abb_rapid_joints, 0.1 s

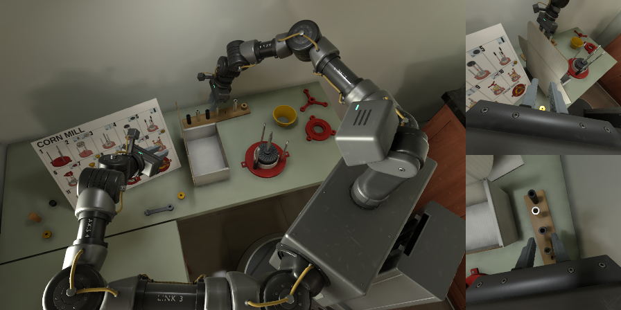R joints 96 24 -127 67 -39 20 -91, 689 -227 95, 20 28 -94, 82 -58 0, 32. L joints 100 44 -101 100 -35 23 -101, 583 126 288, 13 -76 -64, -98 -17 0, 23. Torso joints 755. Base. Camera 115 379 1128, 30 -40 -87, -78 -63 2
T_ROB_R: MoveAbsJ [96.2,23.8,-126.6,67.1,-38.9,19.8,-91.4], vmax, fine, tool0;
T_ROB_R: g_MoveTo 31.9;
T_ROB_L: MoveAbsJ [100.5,44.0,-101.1,100.2,-35.4,22.8,-100.7], vmax, fine, tool0;
T_ROB_L: g_MoveTo 22.8;
Set_torso [755.3];
Set_base [0.0,0.0,0.0];

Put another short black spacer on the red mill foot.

T_ROB_R: MoveAbsJ [95.6,23.5,-126.6,66.5,-38.6,19.8,-91.5], vmax, fine, tool0;
T_ROB_L: MoveAbsJ [100.5,44.0,-101.1,100.1,-35.4,22.8,-100.8], vmax, fine, tool0;
Set_base [0.1,0.0,0.0];
